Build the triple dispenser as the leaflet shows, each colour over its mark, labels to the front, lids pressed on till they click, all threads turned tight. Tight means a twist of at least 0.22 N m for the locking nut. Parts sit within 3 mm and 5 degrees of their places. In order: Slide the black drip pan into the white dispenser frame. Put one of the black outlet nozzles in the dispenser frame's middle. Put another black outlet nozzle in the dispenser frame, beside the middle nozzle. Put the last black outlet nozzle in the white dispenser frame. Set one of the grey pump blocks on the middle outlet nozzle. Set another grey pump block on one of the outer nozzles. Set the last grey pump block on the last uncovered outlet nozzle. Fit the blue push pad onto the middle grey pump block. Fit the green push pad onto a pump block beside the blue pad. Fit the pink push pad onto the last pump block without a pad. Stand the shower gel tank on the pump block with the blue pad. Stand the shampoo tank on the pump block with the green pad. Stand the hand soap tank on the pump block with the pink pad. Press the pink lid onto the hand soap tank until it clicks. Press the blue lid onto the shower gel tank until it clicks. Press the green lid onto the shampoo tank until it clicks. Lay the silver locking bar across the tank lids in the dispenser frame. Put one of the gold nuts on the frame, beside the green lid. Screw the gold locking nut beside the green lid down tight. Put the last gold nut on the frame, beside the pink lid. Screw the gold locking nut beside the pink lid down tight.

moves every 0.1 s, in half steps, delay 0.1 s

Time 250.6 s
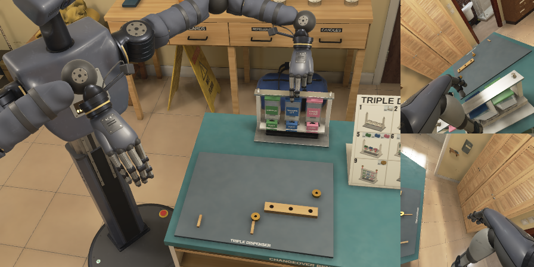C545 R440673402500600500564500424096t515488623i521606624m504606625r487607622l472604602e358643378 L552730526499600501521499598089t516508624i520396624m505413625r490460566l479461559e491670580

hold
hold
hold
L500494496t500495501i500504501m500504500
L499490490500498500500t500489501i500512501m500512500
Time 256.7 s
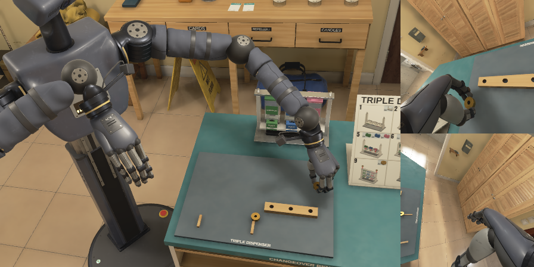C545 R440673402500600500564500424096t515488623i521606624m504606625r487607622l472604602e358643378 L560768450500600500459500591021t515472624i524436625m506436625r490459557l478459551e508690532

L500498500r500498499
L500498500
L496492504
L491484513500498500500
L482470528
L473454540500498500500
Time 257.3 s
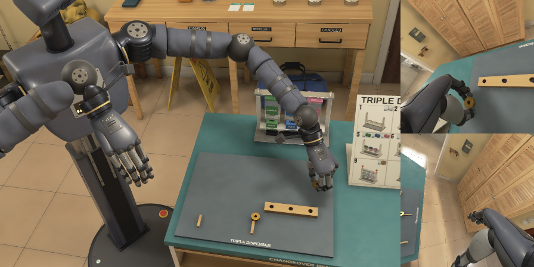C545 R440673402500600500564500424096t515488623i521606624m504606625r487607622l472604602e358643378 L559767451500600500459500591021t515472624i524436625m506436625r490457556l478458551e508689534

L465436555500498500500
L457426564500496500500t501491498m500505498
L452420568t501490497i499504499
L452418570500496502500t501489497m500506498
L452420572502496502500
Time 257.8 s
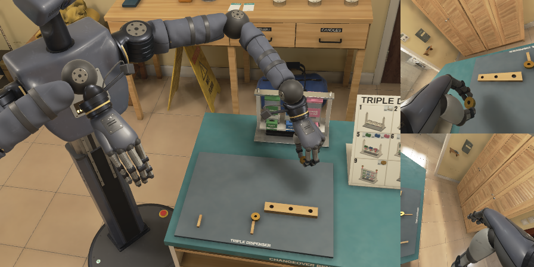C545 R440673402500600500565500424096t515488623i521606624m504606625r487607622l472604602e358643378 L550750466501600500456501590021t515472624i524436625m506436625r490457556l478458551e505678556

L452424574502496502500i500505499
L451438581500494502500
L449452587500490502500
L450468595500488502500
L450480601500484500500e419486583
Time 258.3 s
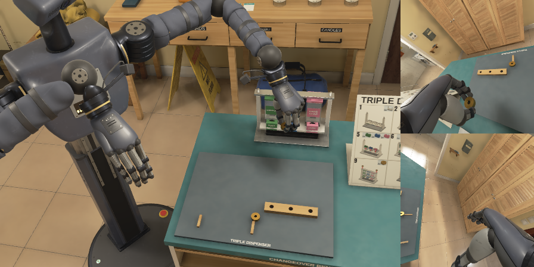C545 R440673402500600500564500424096t515488623i521606624m504606625r487607622l472604602e358643378 L537732487500600500450500587020t515471624i524437625m507436625r490457556l478458551e492671580

L453488606502478500500
L457490608500472502500
L465492609500468502500
L471490603502464500500e400486551
L477490584502466500500e419492535
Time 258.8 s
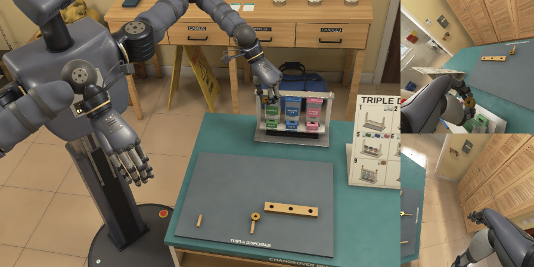C545 R440673402500600500565500424096t515488623i521606624m504606625r487607622l472604602e358643378 L526728516501600500433501574020t515471624i524437625m507436625r490457556l478458551e466666600

L484492566502472502500e438494523
L490496543500482502500
L494500525500490500500
hold
hold
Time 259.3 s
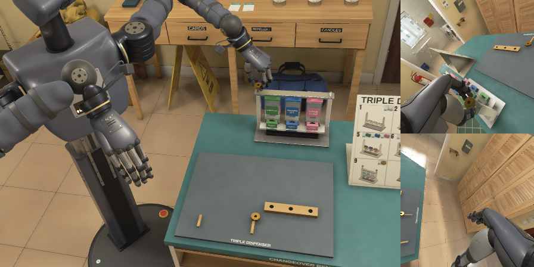C545 R440673402500600500564500424096t515488623i521606624m504606625r487607622l472604602e358643378 L522727531501600500418501557020t515471624i524437625m507436625r490457556l478458551e451664606

L500500500
hold
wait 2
L500500502
L500502502
L500504502
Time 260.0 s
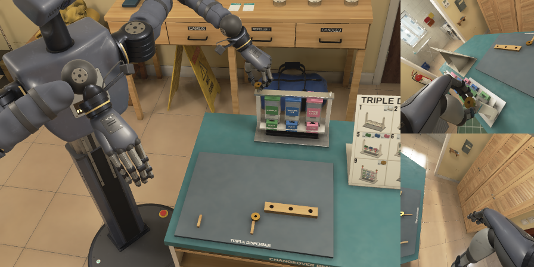C545 R440673402500600500564500424096t515488623i521606624m504606625r487607622l472604602e358643378 L522727532501600501418500557020t515471624i524437625m507436625r490457556l478458551e451664606

L500506502
L500508500
L500508500
L500508500
L498508500
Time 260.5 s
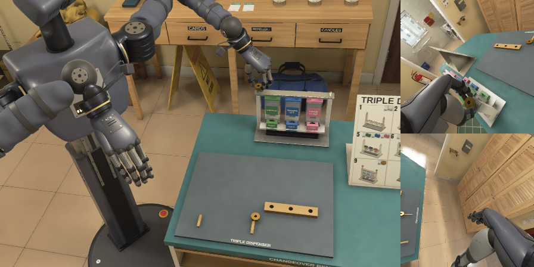C545 R440673402500600500564500424096t515488623i521606624m504606625r487607622l472604602e358643378 L522729532501600501418500557020t515471624i524437625m507436625r490457556l478458551e451664606

L498508500
L500506500
L500506500
hold
hold
hold
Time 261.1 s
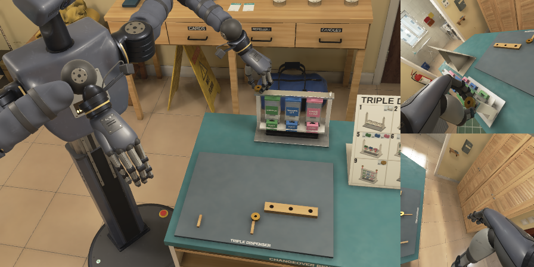C545 R440673402500600500564500424096t515488623i521606624m504606625r487607622l472604602e358643378 L522731532501600501418501557020t516471624i524437625m507436625r490457556l478458551e451664606

L498502502502526502500e506474495
L500500502502554502500
L502500502500564500500
L502500502500570500500
L500500502500576500500
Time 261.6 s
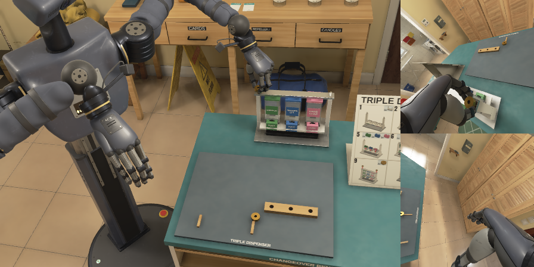C545 R440673402500600500564500424096t515488623i521606624m504606625r487607622l472604602e358643378 L522731532501600501444499583020t517471624i524436626m507436625r490457556l478458551e453661605

L502500502498582500500
L502500502498594500500t498491498
L502500500500604500500
L502500500500608500500e583520459
L502500500500610500500
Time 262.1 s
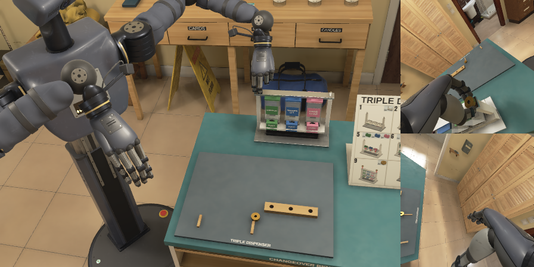C545 R440673402500600500564500424096t515488623i521606624m504606625r487607622l472604602e358643378 L522731532502600500524500597020t517471624i524436626m507436625r490457556l478458551e465669601

L502500500500610500500
L502500500502610502500
L502500500502610500500
L502500500502610500500t497492497
L502500500502608500500
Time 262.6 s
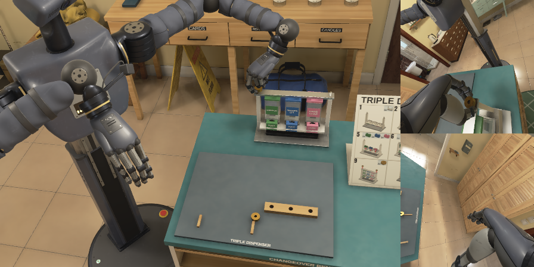C545 R440673402500600500564500424096t515488623i521606624m504606625r487607622l472604602e358643378 L522731532501600498595500532020t517470624i524436626m506436625r490457556l478458551e485671586

L502500500502602502500t498494498i499504499m500505498
L502498500500566502500t500498500i500501500m500502500
Lt501500500i500499500m500499500
L502498500t501502500i500497500m500498500
Lt500503500i500497500m500497500
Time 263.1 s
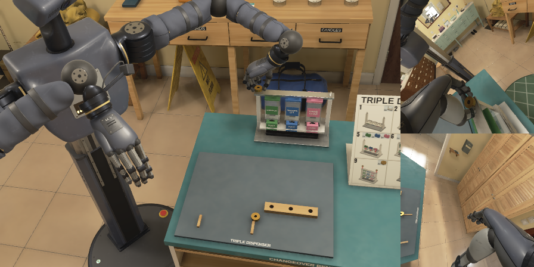C545 R440673402500600500565500424096t515488623i521606624m504606625r487607622l472604602e358643378 L522730532499600498597500474022t517472624i525435626m507434626r490457556l478458551e493671578

Lt500504500i500496500m500496500
hold
L500500500502492498500i500497499r500501502l500501501
L498500500502452498500t499501500r500500504l500501503
L498502500500410500500i499500500r500502506l500501503
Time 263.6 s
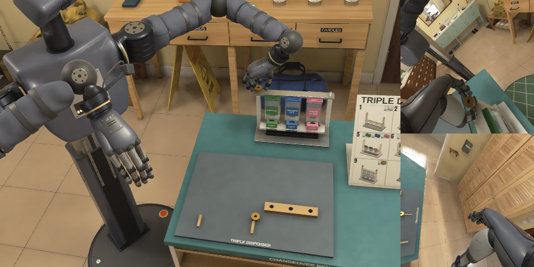C545 R440673402500600500564500424096t515488623i521606624m504606625r487607622l472604602e358643378 L522730532500600499598500480031t517475624i524430625m507430626r490458557l478459552e493671578

L498500502500388500500r500501503l501502506
Re500500498 L500500504500382500500t499501500r500503504l501501504e443502557
L498498502500382500500r500502503l500500503
L498500498498382500500r500501503l500500502
L498500500498382500500r500500502
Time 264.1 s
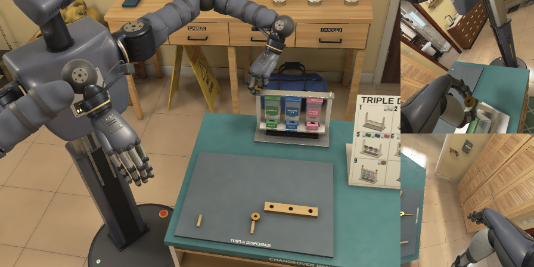C545 R440673402500600500565500424096t515488623i521606624m504606625r487607622l472604602e358643378 L522731532500600501567499574031t515476624i524430626m507430626r490461564l478460558e481671590

L498498500498384498500e407496558
L496498500500388498500r500499501l501500501
L496498500498392498500t500499501i500503500m500504500
L498498498498406498500t500496501i500506500m500506500
L500498498498422498500m500506500e461458511
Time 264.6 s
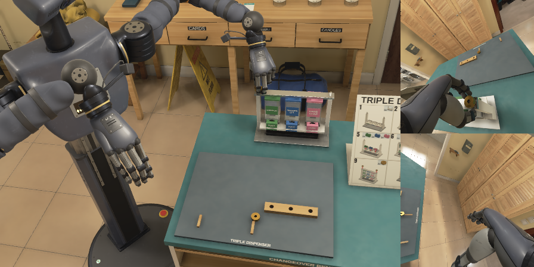C545 R440673402500600500565500424096t515488623i521606624m504606625r487607622l472604602e358643378 L522731533500600501471499596030t515476624i524432626m507431626r490460566l479461559e459667603

L500498498500432498500t500494500i500506500m500506500
L500500498500444500500t499494499i500501499m500502499
L498500500498468500500t500495498i500503499m500504498
L500500500498496500500t501490497i499505498m499506497r500500497l500500498
L500500502500530500500t503491498e500524504
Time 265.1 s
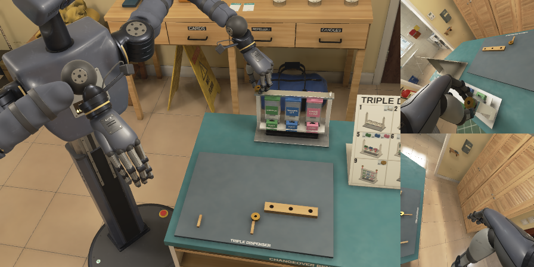C545 R440673402500600500564500424096t515488623i521606624m504606625r487607622l472604602e358643378 L522731532500600500431500573022t514472624i524436625m507435626r490460566l479461559e453657604

L500500502500554500500r500500497l501500497e510546501
L500500500500566500500t501490498i499506499m500506498r500500497
L500500500500582500500t499489497m500506498r500500497l501500498
L500500500500594500500t498492498i499505499m500505498l500500498
L502500500500600500500i499506498r500500497l500500498
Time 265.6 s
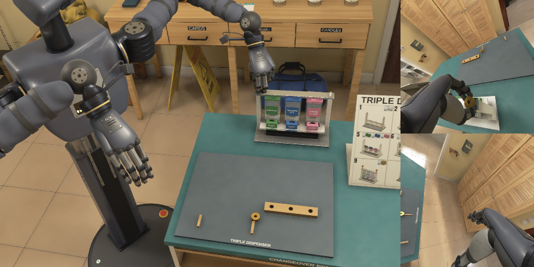C545 R440673402500600500564500424096t515488623i521606624m504606625r487607622l472604602e358643378 L522731532500600501482499598020t517471624i524436626m506436626r490460561l479461556e458666604

L502500500500602500500t497491498l500500498
L502500500500600500500t497490497i499507498m500506498r500499497l500499498
L502500500500600500500t497488496m500507497l500499498
L502500500502600500500l500499498
L502500500502600500500r499499499
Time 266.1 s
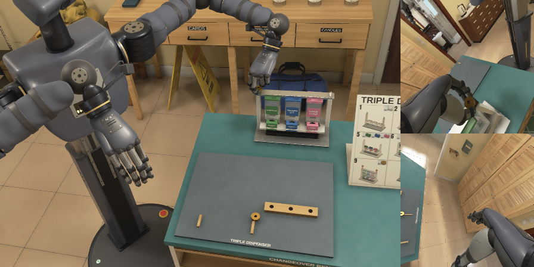C545 R440673402500600500564500424096t515488623i521606624m504606625r487607622l472604602e358643378 L522731532500600499568500573020t516471624i524436625m506436626r491459557l479460552e477670594

L502500500502600500500t498489497l500499499
L502500498502600498500
L502500498502602498500r500499499
L502500500502592500500t499492498i499505498m500505498
L502498498502556500500t500498500i500501500m500501500
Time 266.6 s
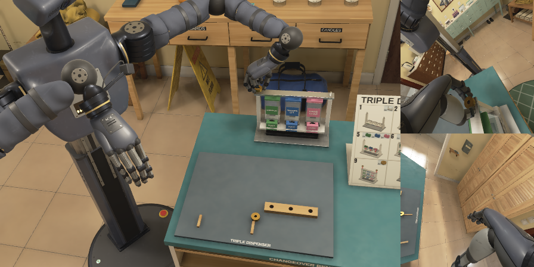C545 R440673402500600500564500424096t515488623i521606624m504606625r487607622l472604602e358643378 L522731532500600499599500489020t516471624i524436625m506436625r490458556l478458551e491671580

Lt500501500i500499500m500499500r500501501
L502498500t500502500i500498500m500498500
Lt499504500i500497500m500497500
Lt499504500i500497500m500497500
L500500500m500497500
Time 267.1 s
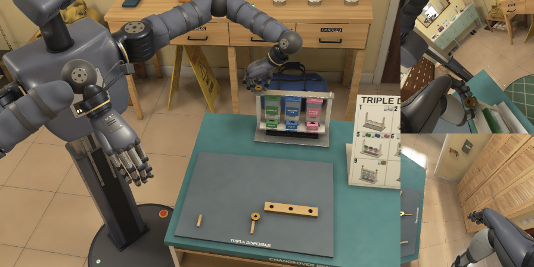C545 R440673402500600500564500424096t515488623i521606624m504606625r487607622l472604602e358643378 L522730532500600500597500474026t516474624i524433626m506432626r490459557l478458551e493671577

Li500498500r500500502l501502502
Lr500499504l501502503
Lr500501506l500502505
L500500502m501500499r500501503l500501504
Lr500500502
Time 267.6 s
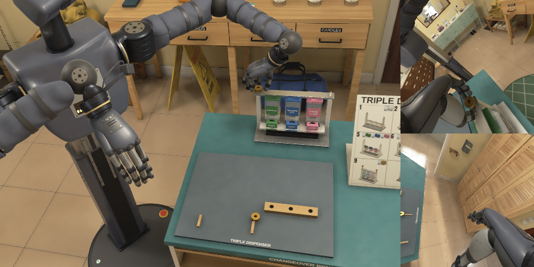C545 R440673402500600500564500424096t515488623i521606624m504606625r487607622l472604602e358643378 L522730532500600500597500474031t516476624i524430626m506430626r490459562l479461555e493671577

Lr500500502l500500502
hold
L498500500r500500502l500500502
L498500500500470500500r500500502
L498502500500424500500
Re502500500 L498502502500394500500l501500501e460500546
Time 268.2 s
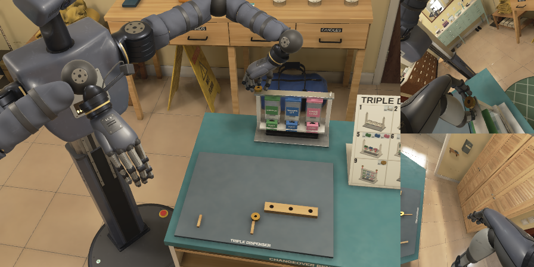C545 R440673402500600500564500424096t515488623i521606624m504606625r487607622l472604602e358643378 L522731532500600500599500490031t516476624i524430626m507430625r490459565l478461559e493671578

L498500502498384498500
L498500502498382498500
L498500502500382500500
L498498500498382500500e413502560
L498498498498382498500
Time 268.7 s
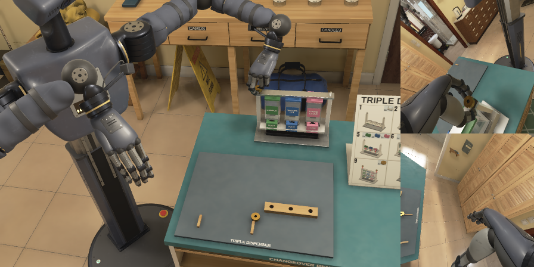C545 R440673403500600500565500424096t515488623i521606624m504606625r487607622l472604602e358643378 L522731532500600501557499582031t516476624i524430626m507430625r490460566l479461560e478671592

L498498498498386498500
L498498500498390500500
L498498500498400498500t499495500i500507499m500504500e434468526
L498498498500418498500
L498500498500432498500m500504500
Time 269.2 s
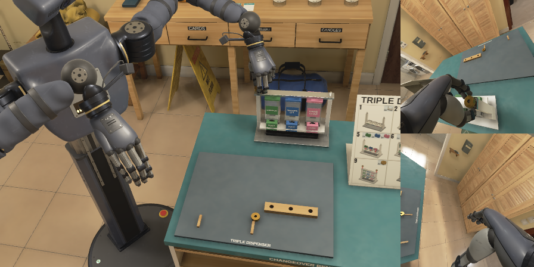C545 R440673402500600500565500424096t515488623i521606624m504606625r487607622l472604602e358643378 L522731533500600501462499593026t515474624i524433625m507432625r490460566l479461560e457666604

L500500498500438498500t500496500i499500500m500505500e484456499
L500500498498456498500t500499500i499500500m500501500
Lt501494498i499503499m499502499r500500499l500500499
L500500502500514502500t502490497i499505499m499503498r500500497l500500497
L500500502500542502500t502491498l501500497e508528501
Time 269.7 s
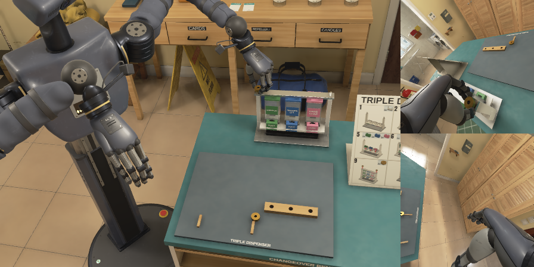C545 R440673402500600500564500424096t515488623i521606624m504606625r487607622l472604602e358643378 L522731532500600500432500573022t514471624i524435625m506434625r490459565l479461559e453657605

L500500500500558500500i499506499m500504499r500500497
L500500500500572500500t499493498r500500497l501499497e526552496
L500500500500586500500
L500500500500596500500t498492498r500500497
L502500500500600500500t498493498r500500497l500500498
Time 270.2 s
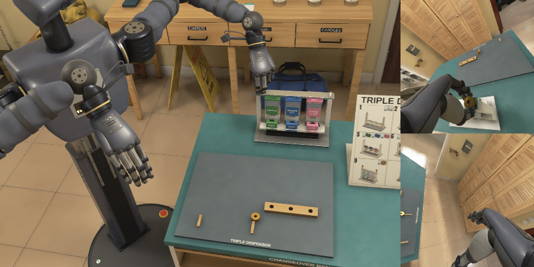C545 R440673402500600500564500424096t515488623i521606624m504606625r487607622l472604602e358644378 L522731532500600500489500599020t516470624i524436625m506435625r490460561l479460555e459668604

L502500500500602500500t498491498l500500498
L502500500500602500500t498490497m500505498r500499497l500500498
L502500498502600500500t498489497i499506498l500499498
L502500498502600500500
L502500498502600498500t498488497i499507498m500506498r499499499
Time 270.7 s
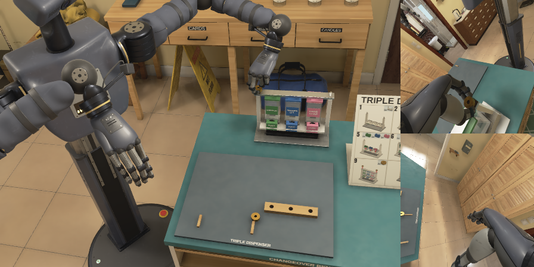C545 R440673402500600500565500424096t515488623i521606624m504606625r487607622l472604602e358643378 L522731532500600500573500568020t516470624i524436625m506435625r491459557l479460552e478671592

L502500498502600498500l500499500
L500500498502602500500
L500500498502602500500r500498499
L500500498502578500500t499494498i500503499m500503499r500499500
L500498498502538500500t500499500i500499500m500499500r500501500
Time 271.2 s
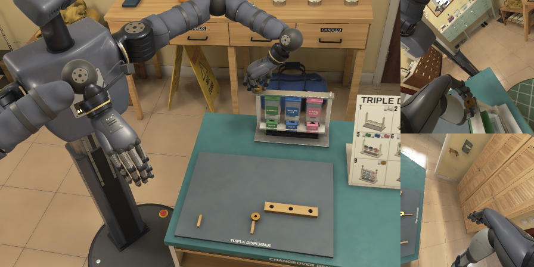C545 R441673402500600500564500424096t515488623i521606624m504606625r487607622l472604602e358643378 L522731532500600499599500483020t515470624i524436625m506435625r490457556l478458551e492671579

Lt500501500i500498500m500498500r500501500l500501500
L500498500t500503500i500497500m500497500
Lt499504500i500497500m500496500
L500500500500500498500i500497500m500497500
Lm500499500r500501502l501500502
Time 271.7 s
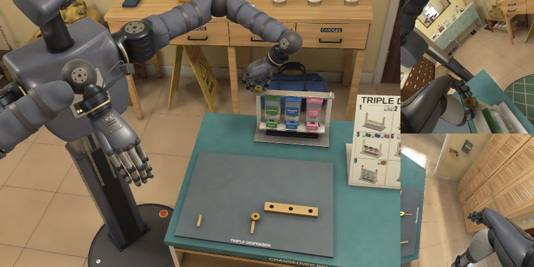C545 R440673402500600500564500424096t515488623i521606624m504606625r487607622l472604602e358643378 L522731532500600500597500474027t515474624i524432625m506431625r490458556l478459551e493671577

Lt500502500r500501506l501501505
L500500500500474500500t500501500i500499500r500501506
L498502500500428500500
L498502502500396500500r500500502l500500502
Re502500500 L500500504500384500500r500500502l500500502e449500555
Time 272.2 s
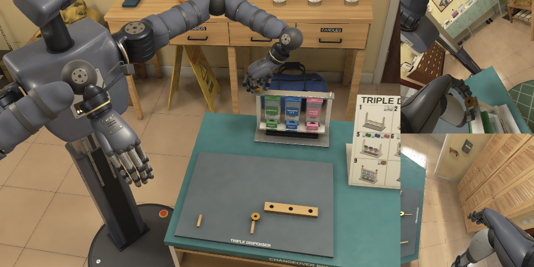C545 R440673402500600500564500424096t515488623i521606624m504606625r487607622l472604602e358643378 L522731532501600500600499508030t515476624i524430625m506431625r490459562l479460556e491671580

L500500504500382500500r500500502
L498500500498382500500r500500502l500500502
L496500500498382500500r500500502e415500566
Re496494500 L496498498498382498500
L498498500500386498500e408492552
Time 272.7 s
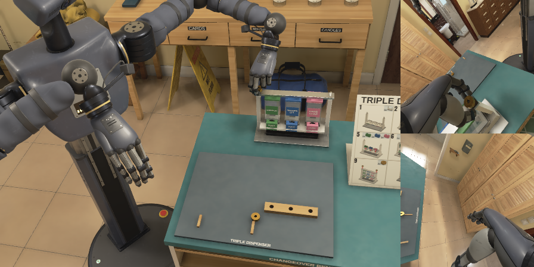C545 R440673402500600500565500424096t515488623i521606624m504606625r487607622l472604602e358644378 L522731532500600501540499592031t515476624i524430625m506431625r490460565l478460559e474671595

L498498500500390498500
L498498498498398498500t500495500i500505500m500505500
L498498498498416498500
L498500498498430498500t500495500i500505500m500505500e468456507
L500500498500436500500t500495500i500505500m501500500
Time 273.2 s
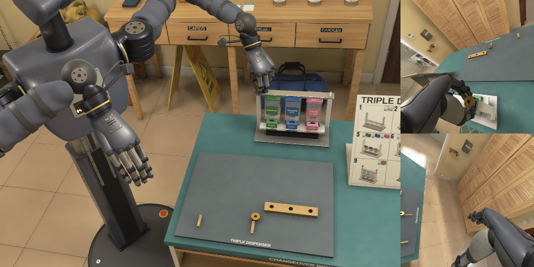C545 R440673402500600500564500424096t515488623i521606624m504606625r487607622l472604602e358643378 L522731532500600501452499588023t515472625i524434626m506434625r490460566l478460559e456663604

L500498498500454500500t500497499i499502499m500502499
Lt501492498i499503499m500504498r500500498l501500499
L500500502500510500500t502487496i499504498m499507497r500500497l501500497
L500500502500540500500i499505499e501534506
L502500502500556500500i499506499m500507498r500500497
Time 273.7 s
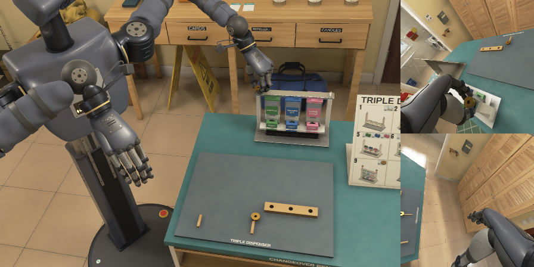C545 R440673402500600500564500424096t515488623i521606624m504606625r487607622l472604602e358643378 L521731532499600501437499578020t515470624i524435625m506435625r490460564l479460557e454657604

L502500500498570500500i499507498r500500497l500500498
L500500500500584500500t499489497l500500498
L500500500500596500500t498489497r500500497l500499498e558544479
L502500500500602502500
L502500500500602500500r500499497l500499498
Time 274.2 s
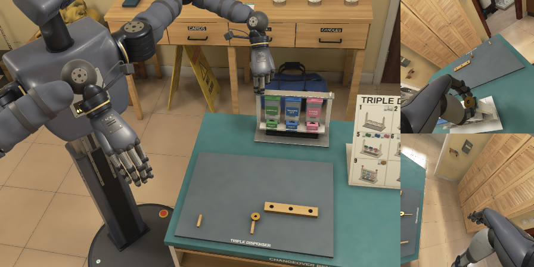C545 R440673402500600500564500424096t515488623i521606624m504606625r487607622l472604602e358643378 L522731532500600501506499600020t517470624i524436625m506435625r490460560l479460554e462669602

L500500500500600500500
L500500500500600500500
L502500498502600500500t498489497i499506499r499499498l500499498
L502500498502600500500
L500500500502600500500
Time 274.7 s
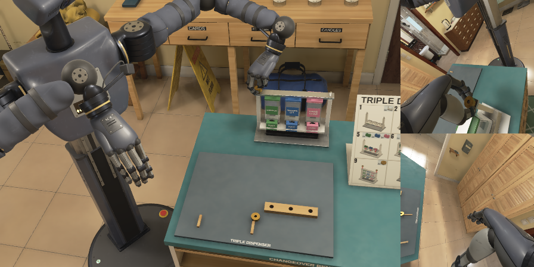C545 R440673402500600500564500424096t515488623i521606624m504606625r487607622l472604602e358643378 L522731532501600499584500555020t517470624i524436625m506435625r490458557l478459552e481671590

L500500500502602500500
L500500498502602500500
L500500498502582500500t499494498i499503499m500504499r500499500
L500498500502542500500t500499500i500501500m500501500r500499500
L500498500t500501500i500499500m500499500r500501500
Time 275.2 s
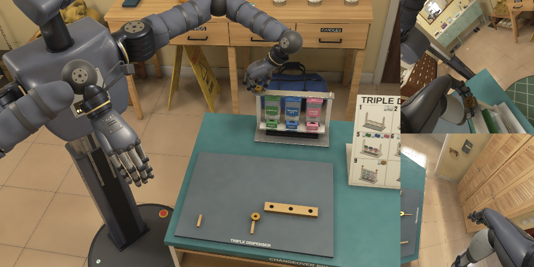C545 R440673402500600500564500424096t515488623i521606624m504606625r487607622l472604602e358643378 L522731532500600499597500476020t517470624i524435626m506435625r490458556l478458551e493671578

Lt500503500i500497500m500497500r500501500
Lt500504500i500496500m500496500
Li500496500
Lt499503500r500500503l500501501
L500500500500480500500r500501503l501502505
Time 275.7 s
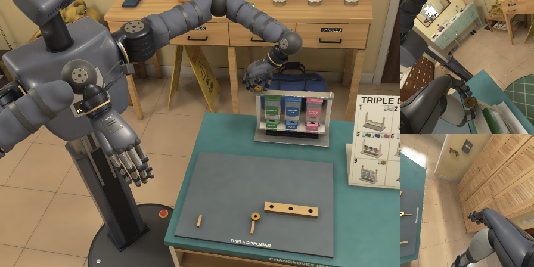C545 R440673402500600500564500424096t515488623i521606624m504606625r487607622l472604602e358643378 L522731532500600500597500474029t517475624i524431626m506430626r490459556l478458551e493671577

L500502500500436498500r500501507l500501504
L498502502500402498500l500501503
Re500502500 L498500504500388500500t499500500r500501504l501502503e452504552
L498498504498386500500r500500502l501502503
L498498500498386500500r500500502
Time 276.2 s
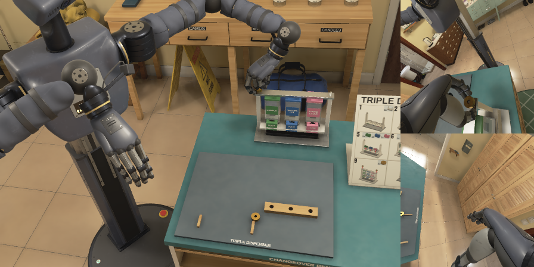C545 R440673402500600500564500424096t515488623i521606624m504606625r487607622l472604602e358643378 L522731532501600501590499545031t515476624i524430626m506430626r490460563l479461556e487671585

L498498500498386500500r500500502l500500502
L498500500498386500500r500500502e413498562
L498500500500386498500
L498498500500386498500l500499501
L498498498498396498500e423472535
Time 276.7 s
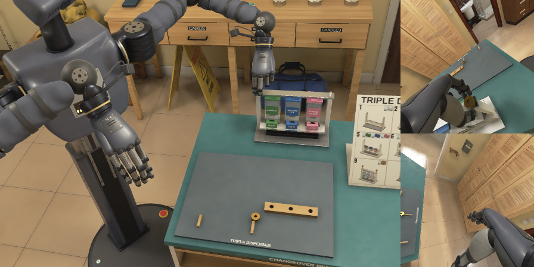C545 R440673402500600500564500424096t515488623i521606624m504606625r487607622l472604602e358643378 L522731532500600502506498600031t515476624i524430626m506430626r490460566l479462559e467670600

L498498498498412498500
L498498498500424498500
L498500498500430498500
L498500496498434498500e488464497
L498498498498438500500e490496501
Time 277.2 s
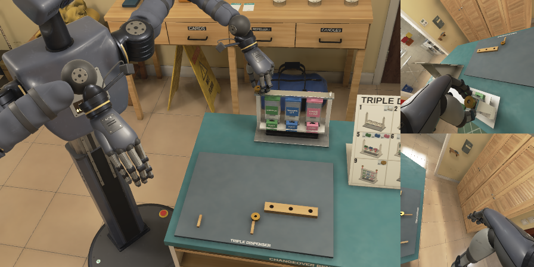C545 R440673402500600500564500424096t515488623i521606624m504606625r487607622l472604602e358643378 L522731532500600501435499576031t515476624i524430626m506430626r490460566l478461560e454658604

L500498498498440500500
L500500500500434500500e504528504
L500500498500422500500
L502498498500414500500
L502500498500402500500
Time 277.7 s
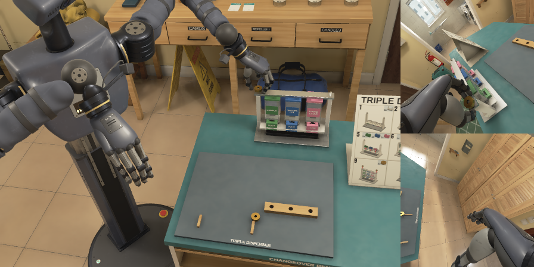C545 R440673402500600500564500424096t515488623i521606624m504606625r487607622l472604602e358643378 L521731532499600500403499523031t515476624i524430626m506430626r490460566l478461560e455662605

L502500498502392500500e599532455
L502500498502388500500
L502500500502386500500t500497500i500505499m500505499
L502502500502386502500t500495500i500506499m500506499
L500500500502392504500i500506500m500506500
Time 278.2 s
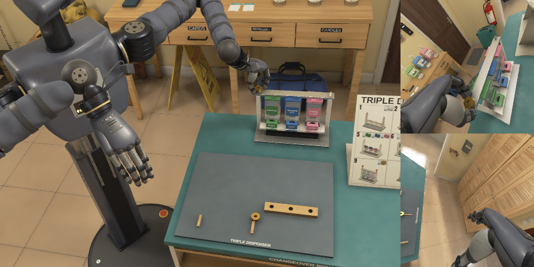C545 R440673402500600500565500424096t515488623i521606624m504606625r487607622l472604602e358643378 L522731532501600499428499430027t515475624i524432625m506432625r490460566l478461560e478669593

L498498498502428504500t500496500i500504500m500505500
L498500498502476502500t500498499i499499500m500501499
L496502500500536502500t501494499i499501499m500504498r500499499l501500499
L496500502500586502500t501490497i499503499m500506497r500500497l501500497e448496551
L496498502500608500500t500489497i499506498m500507497
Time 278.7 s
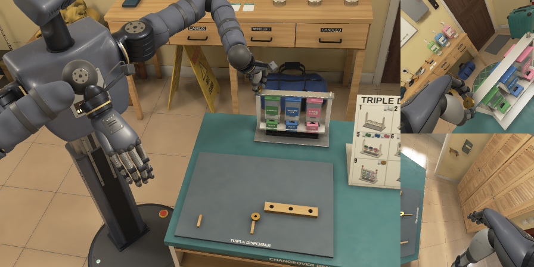C545 R441673402500600500564500424096t515488623i521606624m504606625r487607622l472604602e358643378 L522731532500600499445499417021t516471624i523435625m506435625r490460566l479461559e487670585

L496500502500612500500t499488497r500500497
L498500502500614500500t498489497m499507498r500500497l501500498e391480568
L498498502500614500500r500500497l501500498
L498500502500604498500i500505499r500500497l500500498
L498500504498594498500t498489497r500500497l500500498
